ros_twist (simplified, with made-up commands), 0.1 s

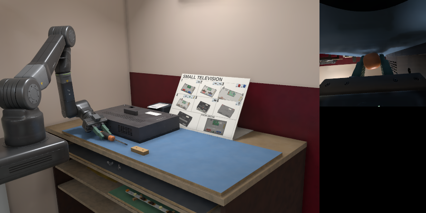R 431 18 30, 0 -88 -47, 100 0 0, 32. Base. Camera -350 -1159 482, 68 70 -23, 71 -70 -4

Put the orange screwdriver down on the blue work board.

twist: {linear: {x: 0.000, y: 0.000, z: 0.000}, angular: {x: 0.00, y: 0.00, z: 0.00}}
gripper: {position: 0.046}
cmd_vel: {linear: {x: 0.000, y: 0.000}, angular: {z: 0.00}}
